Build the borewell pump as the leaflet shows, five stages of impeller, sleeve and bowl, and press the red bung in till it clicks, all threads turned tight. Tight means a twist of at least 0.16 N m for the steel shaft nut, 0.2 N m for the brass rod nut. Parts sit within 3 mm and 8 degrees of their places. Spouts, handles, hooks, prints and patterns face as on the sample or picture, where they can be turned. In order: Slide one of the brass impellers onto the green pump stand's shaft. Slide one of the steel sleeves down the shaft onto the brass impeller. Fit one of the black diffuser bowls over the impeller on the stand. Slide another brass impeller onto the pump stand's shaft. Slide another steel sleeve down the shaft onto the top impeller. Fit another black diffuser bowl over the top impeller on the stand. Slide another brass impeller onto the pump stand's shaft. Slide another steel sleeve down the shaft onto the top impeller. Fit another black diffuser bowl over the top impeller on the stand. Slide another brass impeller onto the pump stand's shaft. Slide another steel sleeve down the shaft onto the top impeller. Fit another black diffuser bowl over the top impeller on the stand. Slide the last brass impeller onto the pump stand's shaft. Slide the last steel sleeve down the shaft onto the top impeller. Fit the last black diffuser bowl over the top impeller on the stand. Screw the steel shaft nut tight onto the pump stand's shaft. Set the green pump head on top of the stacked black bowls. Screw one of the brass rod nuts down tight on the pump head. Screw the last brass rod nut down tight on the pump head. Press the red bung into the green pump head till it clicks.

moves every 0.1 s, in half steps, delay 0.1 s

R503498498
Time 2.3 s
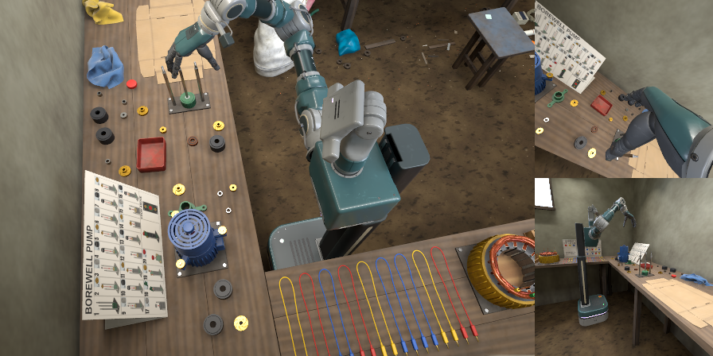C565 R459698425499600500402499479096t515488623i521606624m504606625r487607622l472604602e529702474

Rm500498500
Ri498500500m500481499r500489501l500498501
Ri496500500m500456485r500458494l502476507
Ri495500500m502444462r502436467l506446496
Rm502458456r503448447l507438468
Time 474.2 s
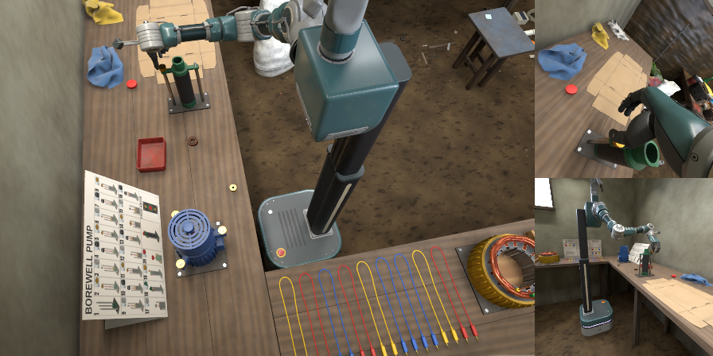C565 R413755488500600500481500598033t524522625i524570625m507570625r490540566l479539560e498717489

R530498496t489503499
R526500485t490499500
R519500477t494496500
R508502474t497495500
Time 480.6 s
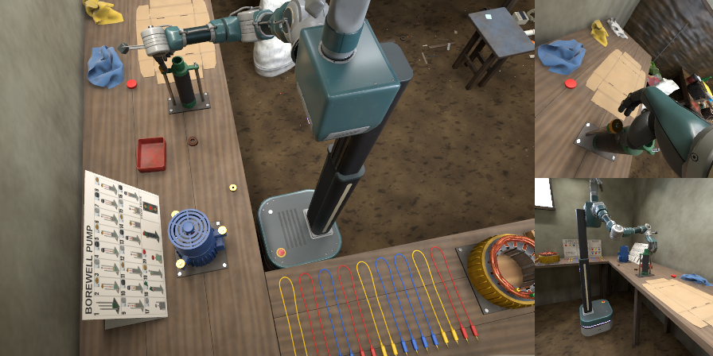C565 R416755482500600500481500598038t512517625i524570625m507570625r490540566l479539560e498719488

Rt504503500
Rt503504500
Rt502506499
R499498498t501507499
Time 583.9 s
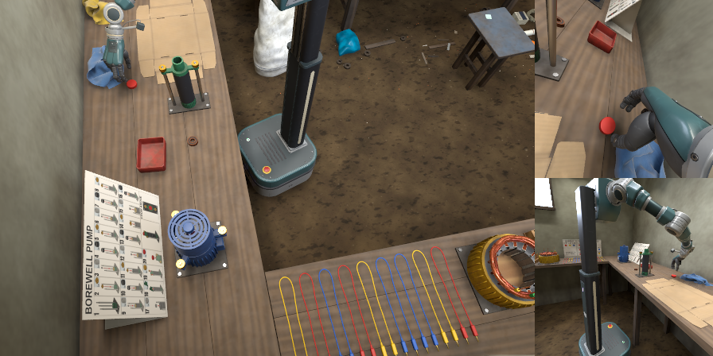C565 R366794503501600500481500402054t515512625i523581625m506582625r490540566l478539559e429711569

R480518494499508503500
R492506498499504503500
hold
hold
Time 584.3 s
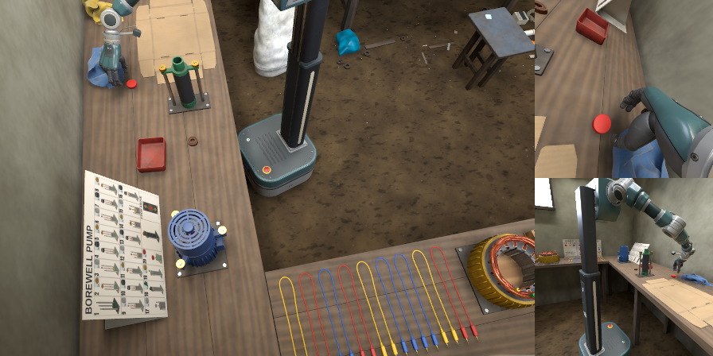C565 R363797503500600500477500403054t515512625i523581625m506582625r490540566l478539559e428712565

R503498498
hold
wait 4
R503496501
R504496502
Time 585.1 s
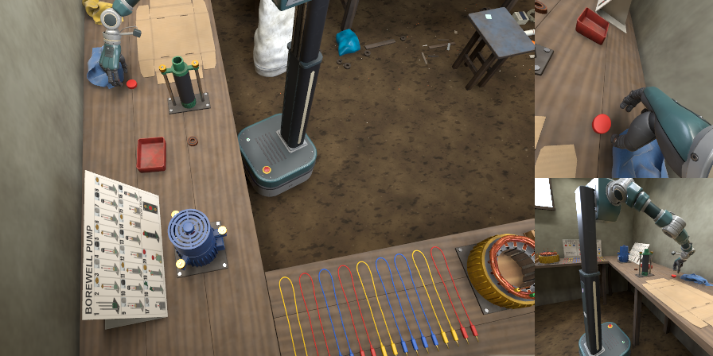C565 R363797502500600500477500403054t515512625i523581625m506582625r490540566l478539559e428712564

hold
hold
hold
R509502499
R514506501
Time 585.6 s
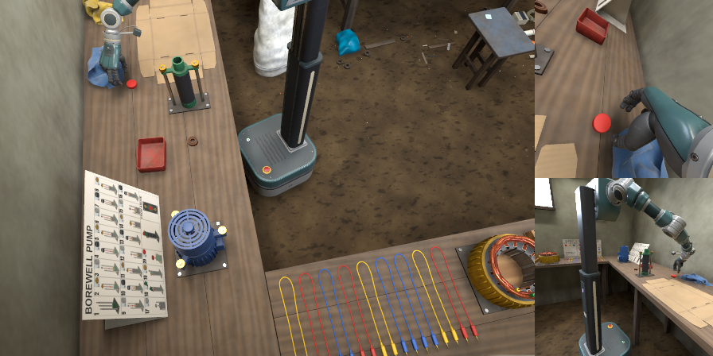C565 R363797503500600500477500403054t515512625i523581625m506582625r490540566l478539559e429712565

R523516503
R527522502
R530528503
R524528502
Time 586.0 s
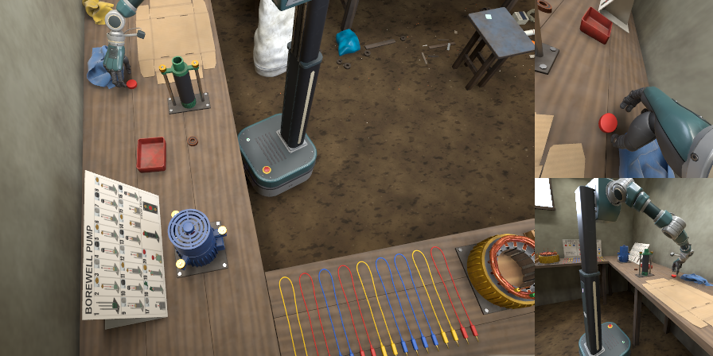C565 R367801503500600500477500403054t515512625i523581625m506582625r490540566l478539559e431715567

R517526501
R509520499
R505514501
R504508500
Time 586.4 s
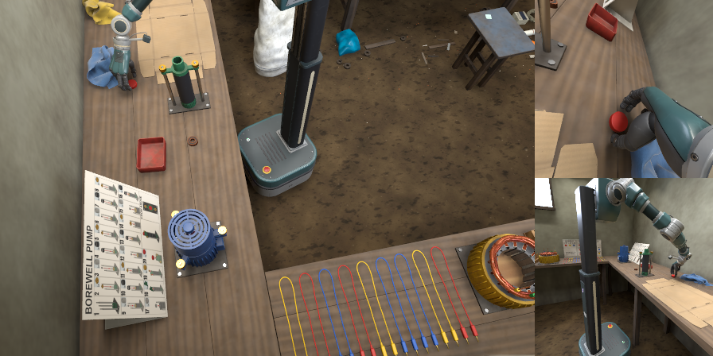C565 R369806504500600500477500403054t515512625i523581625m506582625r490540566l478539559e432717565

hold
hold
hold
Rt500505500i500495501m500495501
R503496498
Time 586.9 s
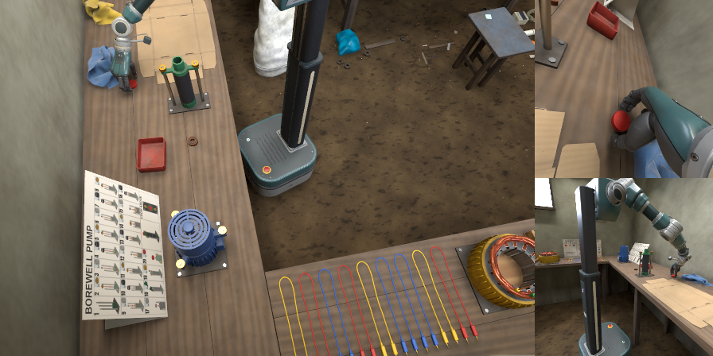C565 R370807504500600500477500403052t515513625i523580625m506581625r490540566l478539559e432717565

Rt500505500m500495500
Rt500504500i500495500m500494500
Rt500504500i500494500m500494500
Rt500504500i500494500m500495500
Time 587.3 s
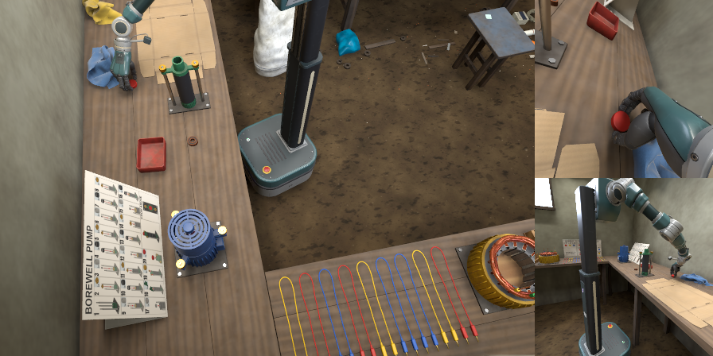C565 R370807504500600500477500403039t515519625i523573626m506573626r490540566l478539559e432717565

Rt500504500i500494500m500494500
Rt499500500i500493500m500499500
Rt500505499i500497499m500497499
Rt501515497i499494498m500494497r500501498l501501498
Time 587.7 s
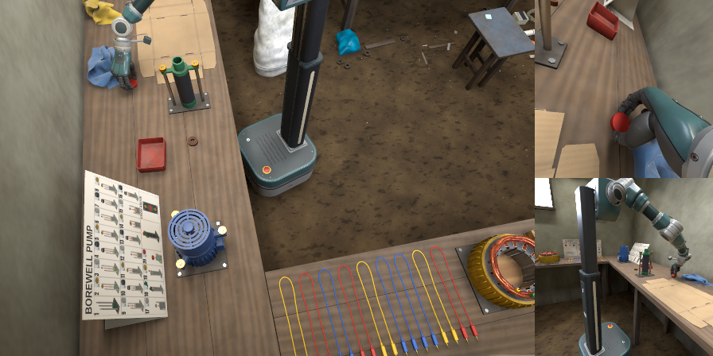C565 R370807504500600500477500403036t515518625i524568626m506571626r490540566l478539559e432717565

Rt502525494i499492497m500490496r500500497
Rt502525493i499490497m500490496l501501497
Rt502525494i499488497m500488497r500500497
Rt502524494m499488496r500500497l500500498
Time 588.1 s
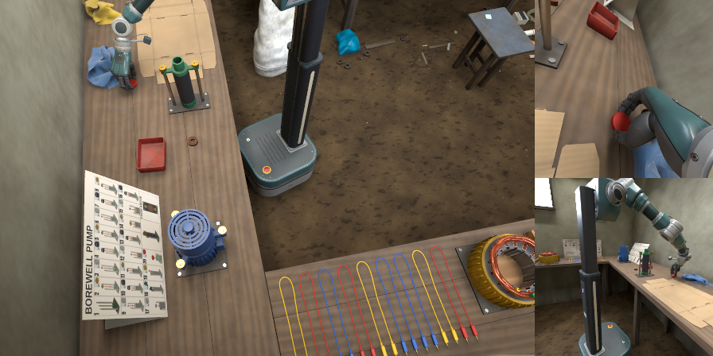C565 R370807504500600500477500403033t515521624i524568625m507570625r490540563l479540556e432717565

Rl500500498
Rr500500497l500500498
hold
Rm500488496r500501497l500501498
hold
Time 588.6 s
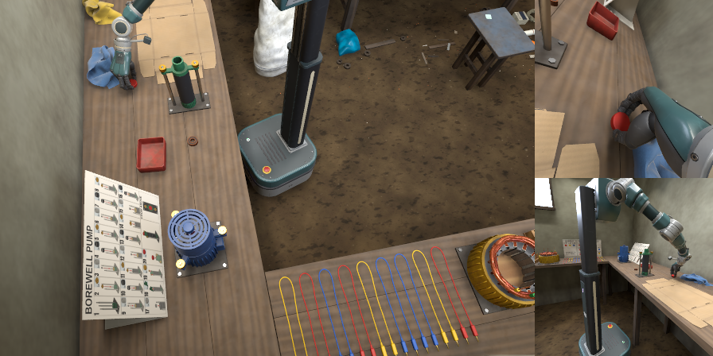C565 R370807504500600500477500403033t515521624i524568625m506570625r490541558l478541553e432717565

hold
R503494501r500501498l500501498
R504488500
R506476499
R510464497r500502499
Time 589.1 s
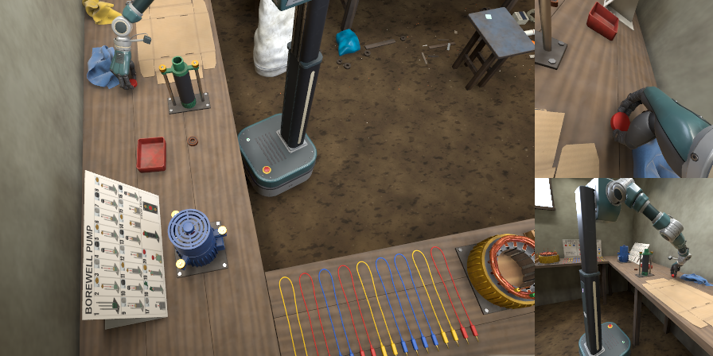C565 R370806504500600500477500403033t515521624i524568625m506570625r490542556l478542551e432716567

R514446492e489466537
R524432486
R539418479500502500500
R553412475
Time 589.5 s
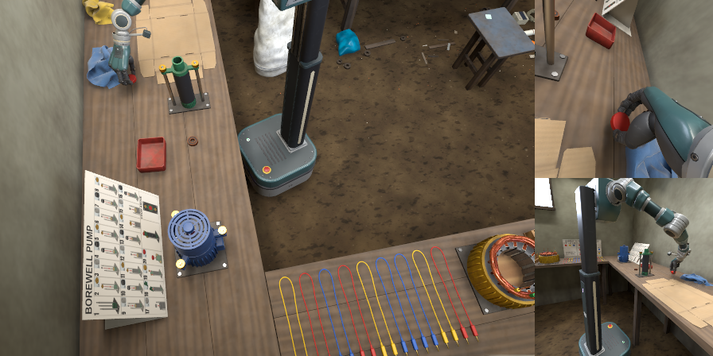C565 R373794502499600500477500403033t515521624i524568625m506570625r490543556l478542551e430708577

R559408474
R564408475501502497500
R567408476
R568408478
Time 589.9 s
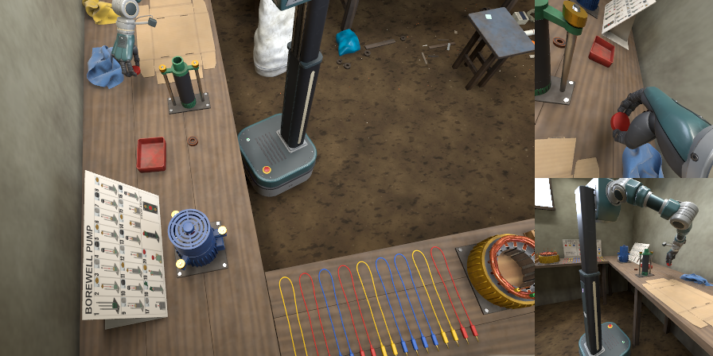C565 R385776497500600500475500403033t515521624i524568625m506570625r490543556l478542551e430698586

R569406479500502500500
R570408481500504500500
R573412482499504498500
R578420479501504497500e499472514
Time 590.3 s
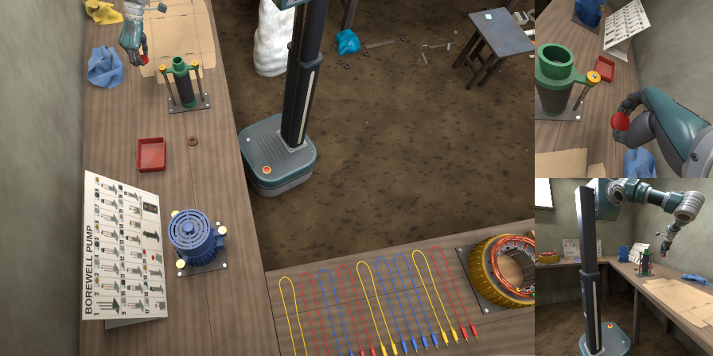C565 R398757493499600500473500404033t515521624i524568625m506570625r490543556l478542551e431692592

R582432474
R585446470500504500500
R577462472500504500500
R564472475
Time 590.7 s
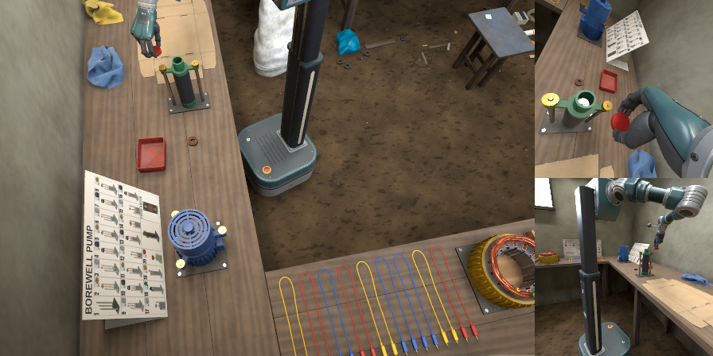C565 R415744488499600500471500404033t515521624i524568625m506570625r490543556l478542551e430690592

R547484481499502498500
R532490488t503524494i498488497
R517496494
hold
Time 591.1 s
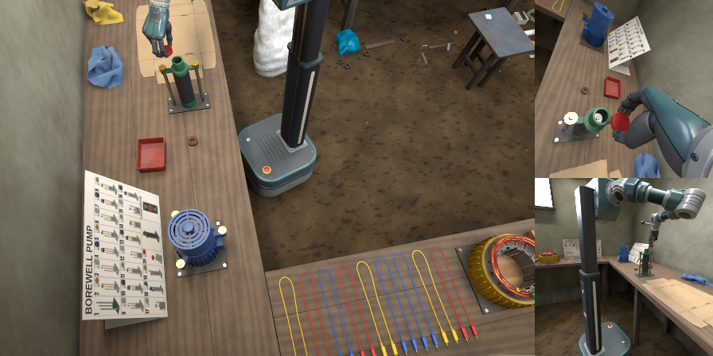C565 R423740484500600500469500405033t516521624i524568625m506570625r490543556l478542551e429691590

hold
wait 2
R504500500
hold
R508502498
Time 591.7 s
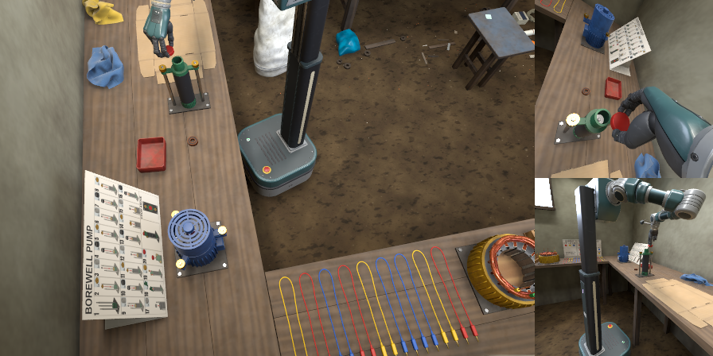C565 R423741484500600499470500405033t516521624i524568626m506570625r490543556l478542551e429692590

R513502494
R523504491
R528506488
R529510487
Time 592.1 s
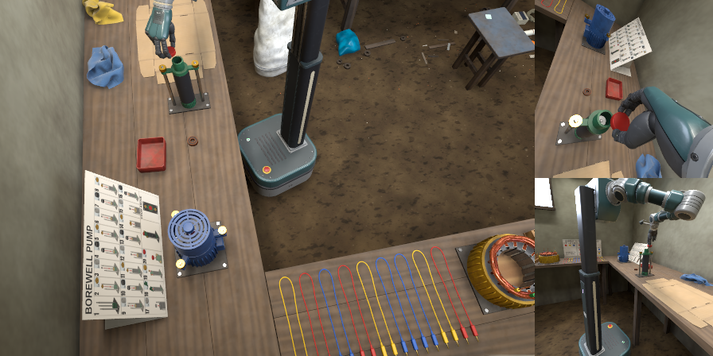C565 R426741483500600500469500405033t516521624i524568626m506570625r490543556l478542551e429693589

R526510489
R519512493
R511512496
R506512499
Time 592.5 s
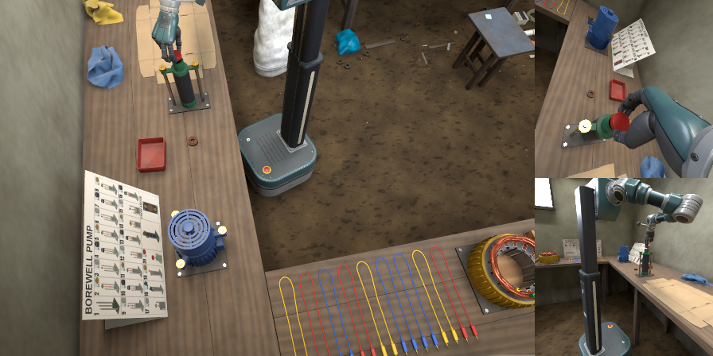C565 R430744481500600500470500405033t516521624i524568626m506570625r490543556l478542551e429696587

R504512500
R502510499
R502506499
hold
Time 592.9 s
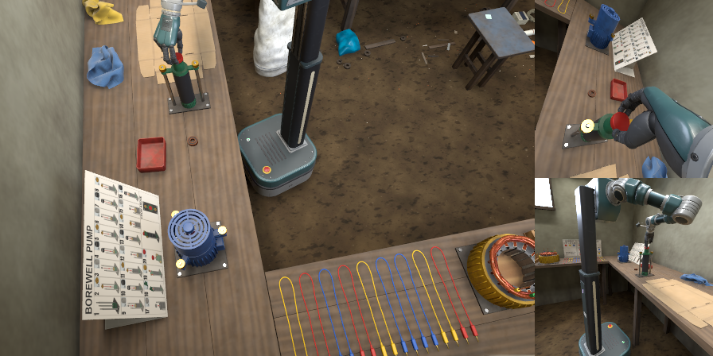C565 R430746481500600500470500405033t516521624i524568626m506570625r490543556l478542551e430697587

Rt500524493m500489496
hold
hold
hold
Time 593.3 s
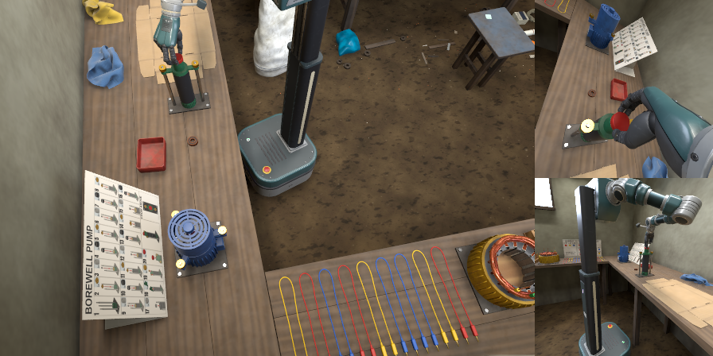C565 R430746481500600500470500405033t516522624i524568626m506570625r490543556l478542551e430697587

R502500499
hold
R502502499
hold
hold
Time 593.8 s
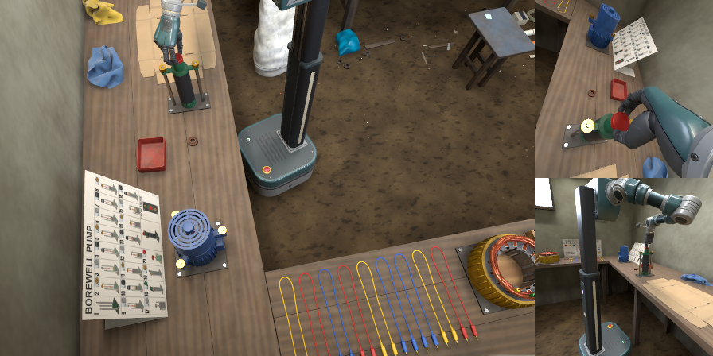C565 R430746481500600499470500405033t516522624i524568626m506570625r490543556l478542551e430697587

hold
R502502499t503535488i497481494m499483494r499500501
R502504499t504545480i497476491m499478490
R502510499t505546480i497475491
R503514501t505547479i497475491m499476490r500500499
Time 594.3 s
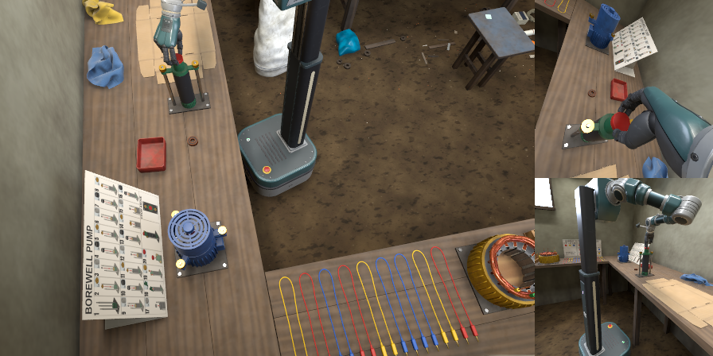C565 R430747481500600499470499405032t516522624i524567625m506569625r490543557l478542551e430697587

R503518501503500501500
R503522501
R501528502
R501530502
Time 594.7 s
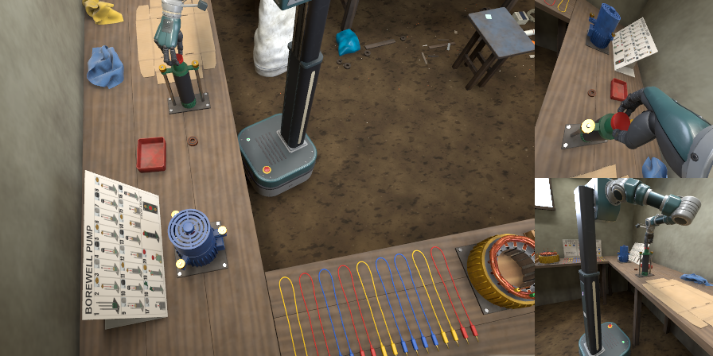C565 R431747481499600499470499405031t516522624i524567625m505569625r490543556l478542551e430698587

R501536502
R501540502
R499540503
R499542503
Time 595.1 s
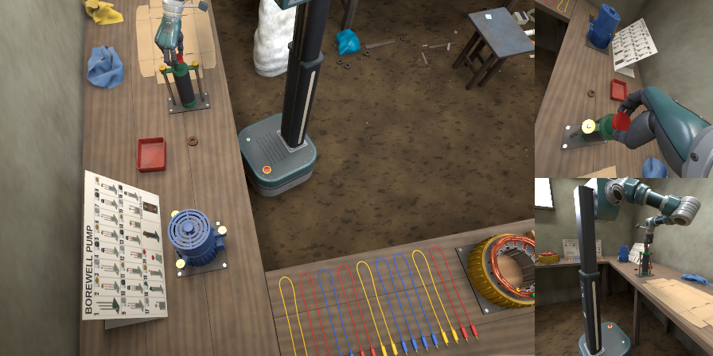C565 R431748481499600499470498405031t516521624i524566625m505568624r490543556l478542551e430698586

hold
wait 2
R500534504
R500530504
R500522504
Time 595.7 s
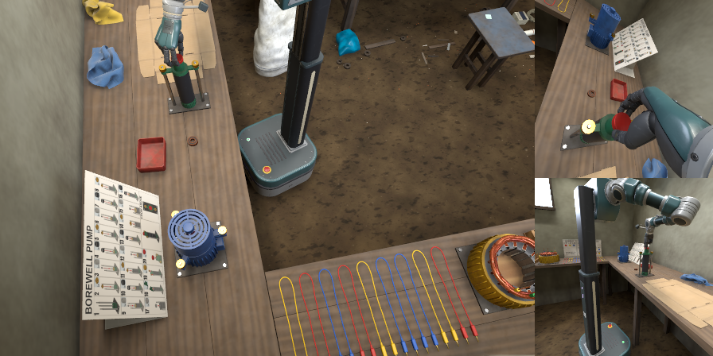C565 R431748481499600499470498405031t516520625i524565625m504568623r490543556l478542551e430698586

R500514504
R500508504
R500500504
R500496504
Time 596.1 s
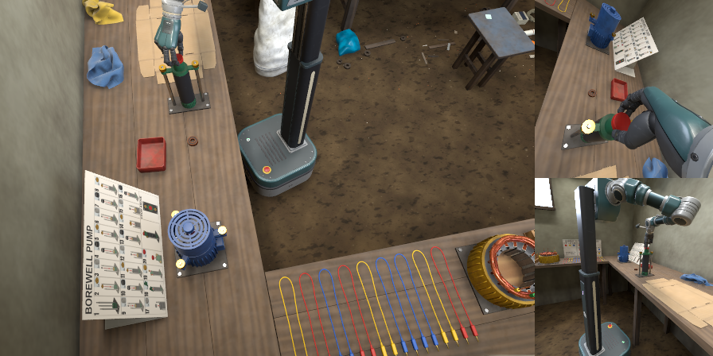C565 R431747481500600500470500405031t517521625i524566625m505568624r490543556l478542551e430698587

R499494503
R501494502
R501494502
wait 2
Rt501526493i498488496m501488496
Rt500499500i500499500m500499500
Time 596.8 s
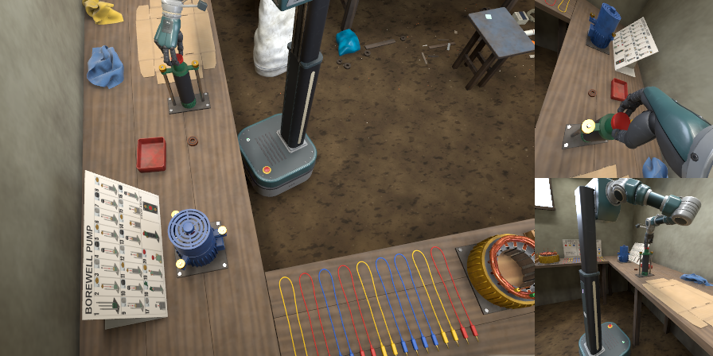C565 R431747481500600500470500405031t517521625i524567625m505569625r490543556l478542551e430698587

Ri500501500m500501500
Rt500499500i500501500m499501500
Rt499499500i500501500m499501500
Rt500498499i499501499m500501499
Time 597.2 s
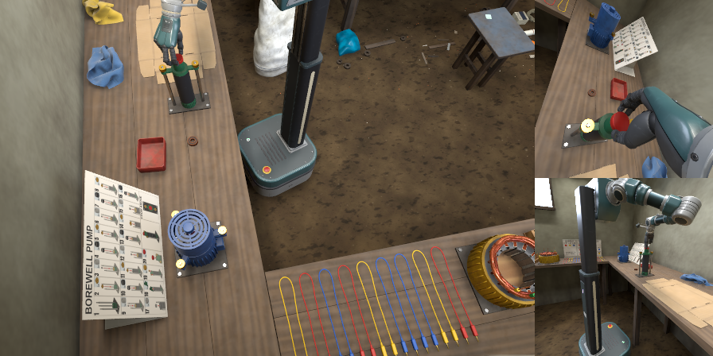C565 R430747481500600500470500405037t517519625i525570626m504572625r490543556l478542551e430697587

Rt499494499i499507499m501508499r500498504l500499503
Rt499491499i499514499m501515500r500499503
Rt498492500i499514500m501513501r500498507l501498506
Rt499496500i499507500m501506500r500500504l500499504
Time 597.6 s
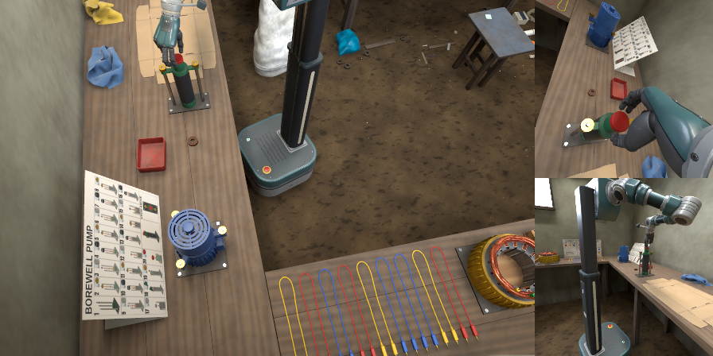C565 R430747481500600500470500405057t516511624i524582625m505584625r490542560l478540554e430697587

Rt499499500i500501500m501499500r500500504l500500503
Rr500500502l500500502
Rr500500502
hold
Rr500500502l501500501
Rt500501500r500499501
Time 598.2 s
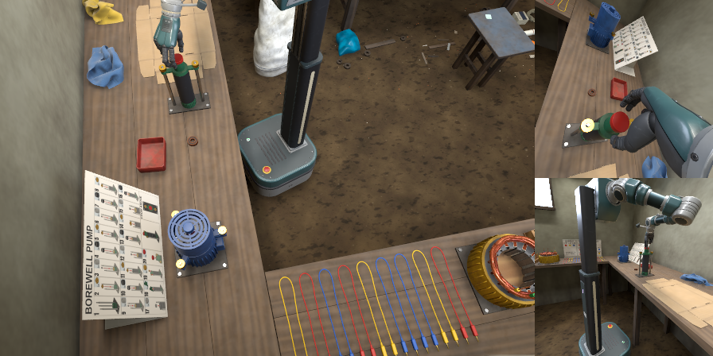C565 R430747481500600500470500405058t515510624i524584625m506583625r490541565l479540559e430697587

Rr500499501l501500501
R503502501
R503500501l500499501
R503492498
R503480498
R504468500
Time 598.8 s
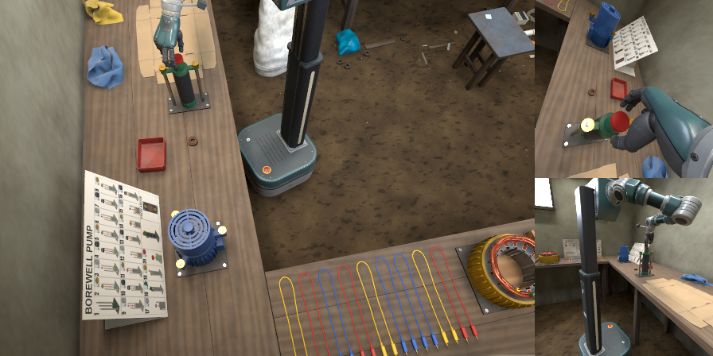C565 R430746481500600500470500405058t515511624i524584625m506583625r490540566l478539560e429697587

R503456505e492472510
R507444512
R510436520
R513432525
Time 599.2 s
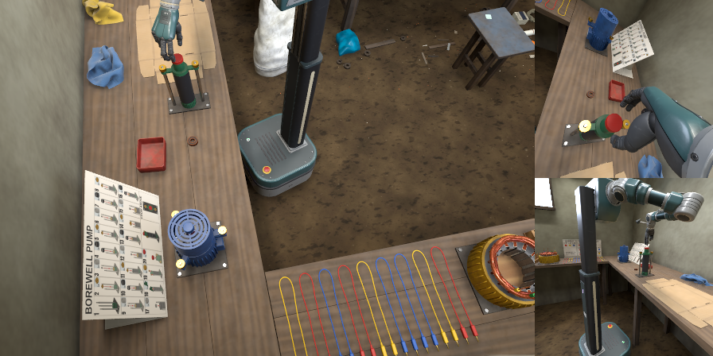C565 R431736483500600500469500405058t515511624i524584625m506583625r490540566l478539560e428691589

R513438529
R512446528
R510460524
R509474515
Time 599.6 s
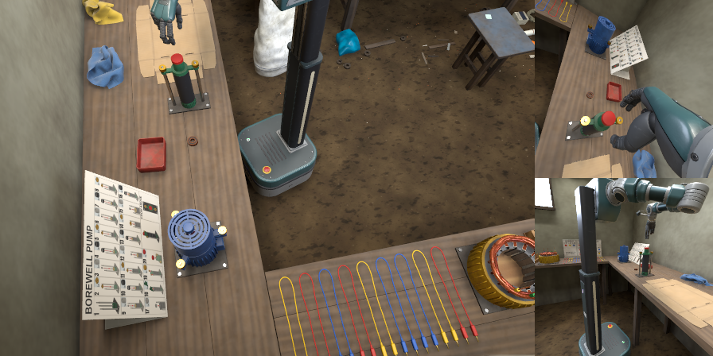C565 R433724489500600500469500405058t515511624i524584625m506583625r490540566l478539560e430684594

R506486506
hold
R503498498
hold
